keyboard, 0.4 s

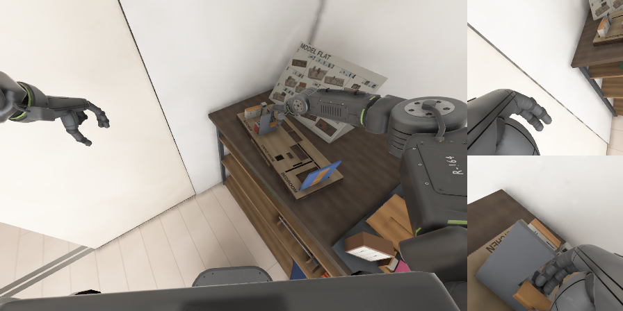R 179 500 572, -3 100 5, -41 -6 91, 28, tips 13 19 105, 20 59 105, 6 59 105, -8 34 50, -18 34 45. L -331 291 295, 0 100 0, -12 0 -99, 48, tips 12 -9 104, 20 -69 106, 5 -70 105, -8 -34 56, -18 -32 50. Base. Camera 584, 0 79 61, 100 0 0

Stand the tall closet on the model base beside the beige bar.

R> r5 s1 ring 0 -1 4 little 1 -1 3
